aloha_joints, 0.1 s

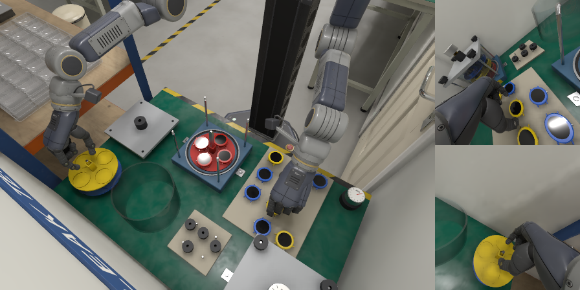R joints -1 47 9 37 10 -49 -9, 702 -178 111, 0 19 -98, 100 2 0, 22, tips 15 21 124, 15 72 126, 7 44 74, -10 40 66, -21 39 59. L joints 17 7 -2 83 10 -54 -17, 504 285 52, 0 0 -100, -100 -3 0, 36, tips 15 -12 125, 15 -81 126, 6 -44 74, -10 -41 66, -21 -39 60. Torso joints 719. Base. Camera 783 305 691, -44 -32 -84, -56 83 -2
[0.297, 0.131, -0.027, 1.442, 0.177, -0.946, -0.292, 0.37, 0.015, -0.012, 0.125, 0.015, -0.081, 0.126, 0.006, -0.044, 0.074, -0.010, -0.041, 0.066, -0.021, -0.039, 0.060, -0.009, 0.829, 0.162, 0.652, 0.171, -0.855, -0.164, 0.22, 0.015, 0.021, 0.124, 0.015, 0.072, 0.126, 0.007, 0.044, 0.074, -0.010, 0.040, 0.066, -0.021, 0.039, 0.059, 0.719, 0.000, 0.000, 0.000]

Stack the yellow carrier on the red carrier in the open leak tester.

[0.297, 0.131, -0.027, 1.442, 0.177, -0.946, -0.292, 0.37, 0.015, -0.011, 0.124, 0.015, -0.081, 0.125, 0.006, -0.044, 0.073, -0.010, -0.041, 0.066, -0.021, -0.040, 0.059, -0.004, 0.835, 0.165, 0.599, 0.186, -0.813, -0.192, 0.23, 0.015, 0.022, 0.124, 0.016, 0.073, 0.125, 0.007, 0.044, 0.074, -0.010, 0.040, 0.066, -0.021, 0.040, 0.059, 0.719, 0.000, 0.000, 0.000]
